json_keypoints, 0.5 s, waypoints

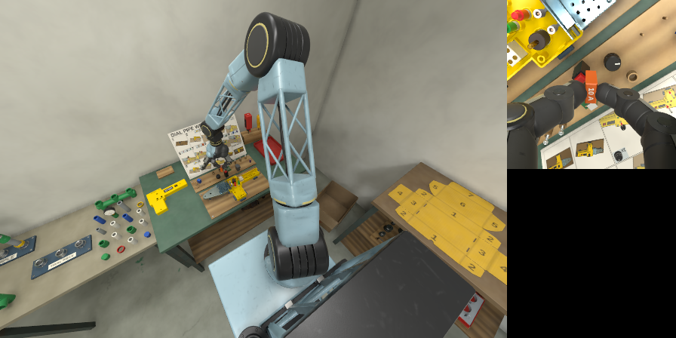R 660 -3 117, 1 0 -100, 62 79 1, 7, tips 0 -17 175, 30 104 173, 0 13 178, -30 107 171. Base. Camera 6 164 876, 55 -32 -77, -51 -86 0
{"arm": {"points": [658.9, -3.0, 236.6, 651.3, -13.1, 116.5, 667.8, 8.0, 116.7], "thumb": [0.0, -16.7, 175.3], "index": [30.3, 103.9, 172.8], "middle": [0.0, 13.4, 177.7], "ring": [-30.3, 106.9, 171.0]}, "base": [0.0, 0.0, 0.000]}

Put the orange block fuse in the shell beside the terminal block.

{"arm": {"points": [589.8, -101.0, 236.6, 580.3, -102.9, 116.6, 599.9, -98.9, 116.6], "thumb": [0.0, -8.5, 172.0], "index": [30.3, 109.4, 169.4], "middle": [0.0, -0.4, 172.2]}, "base": [0.0, 0.0, -0.001]}
